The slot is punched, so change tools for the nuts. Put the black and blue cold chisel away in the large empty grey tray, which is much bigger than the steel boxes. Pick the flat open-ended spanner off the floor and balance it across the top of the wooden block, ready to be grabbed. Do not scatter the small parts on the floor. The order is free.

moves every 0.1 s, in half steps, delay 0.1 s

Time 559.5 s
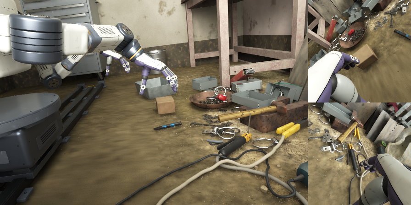C517 R499545453500600500600500503096t515488623i521606624m504606625r487607622l472604602e440492375 L445542575500600500400500497096t515512623i521394624m504394625r487393622l472396602e353538569

hold
B500500497
B500500489
B500500477
B500500465
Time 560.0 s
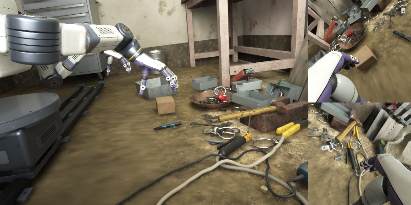C517 R499545450500600500600500501096t515488623i521606624m504606625r487607622l472604602e439492374 L448542573500600500400500499096t515512623i521394624m504394625r487393622l472396602e354538569

B500500454
B500500444
B500500436
B500500429
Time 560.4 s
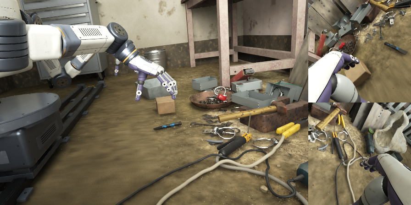C517 R496545428500600500599500487096t515488623i521606624m504606625r487607622l472604602e428492363 L462542557500600500401500513096t515512623i521394624m504394625r487393622l472396602e368538567

B500500424
B500500420
B500500419
B500500419
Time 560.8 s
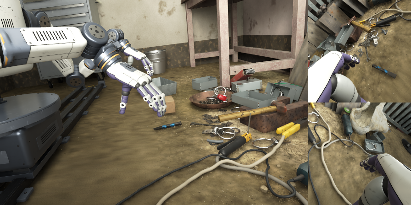C517 R486545399500600500595500468096t515488623i521606624m504606625r487607622l472604602e404492347 L479542532500600500405500532096t515512623i521394624m504394625r487393622l472396602e391538560

B500500420
B500500424
B500500430
B500500436
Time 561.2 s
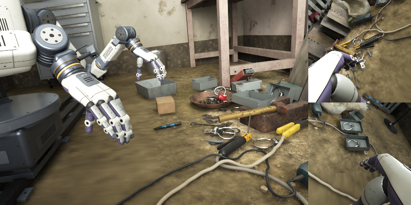C517 R469545369500600500585500448096t515488623i521606624m504606625r487607622l472604602e377492336 L491542500500600500415500552096t515512623i521394624m504394625r487393622l472396602e412538546

B500500445
B500500456
B500500467
B500500477
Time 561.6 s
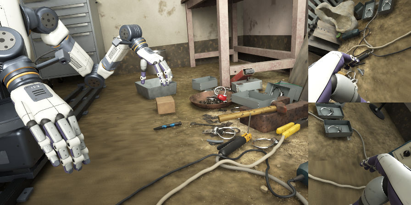C517 R450545348500600500575500433096t515488623i521606624m504606625r487607622l472604602e356492333 L496542473500600500425500567096t515512623i521394624m504394625r487393622l472396602e425538534

B500500489
hold
hold
hold
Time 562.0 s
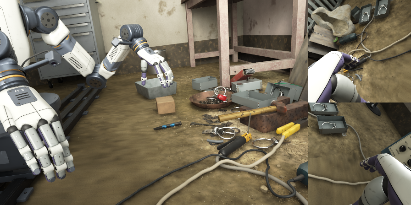C517 R447545345500600500573500431096t515488623i521606624m504606625r487607622l472604602e350492332 L496542469500600500427500569096t515512623i521394624m504394625r487393622l472396602e428538531

hold
hold
R500508500e500508500 L500508500e500508500
R500524500e500524500 L500524500e500524500
R500540500e500540500 L500540500e500540500
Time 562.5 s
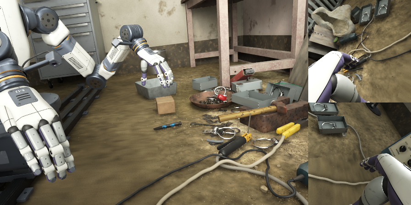C517 R447546345500600500573500431096t515488623i521606624m504606625r487607622l472604602e351492332 L496543469500600500427500569096t515512623i521394624m504394625r487393622l472396602e428539531

R500548500e500548500 L500548500e500546500
R500544500e500546500 L500544500e503546501
R500532500e500534500 L500532500e503534501
R500514500 L500514500
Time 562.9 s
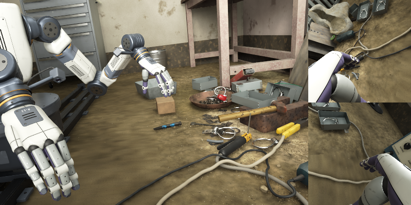C517 R447555345500600500573500431096t515488623i521606624m504606625r487607622l472604602e351501332 L496552469500600500427500569096t515512623i521394624m504394625r487393622l472396602e427547531

hold
hold
hold
hold
hold
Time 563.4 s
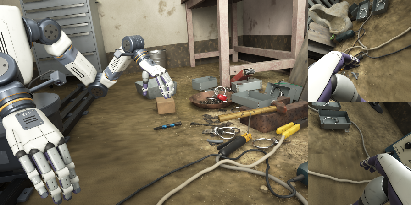C517 R447556345500600500573500431096t515488623i521606624m504606625r487607622l472604602e351503332 L496553469500600500427500569096t515512623i521394624m504394625r487393622l472396602e428549531

Lm500503500
Li498500500m500520498r500513502l500503502
Li496500500m500547483r501546492l502524507
Li495500500m502556459r502561468l506556494
Lm502540454r502551450l507562465
Li498500500m502516466r501521456l504539454
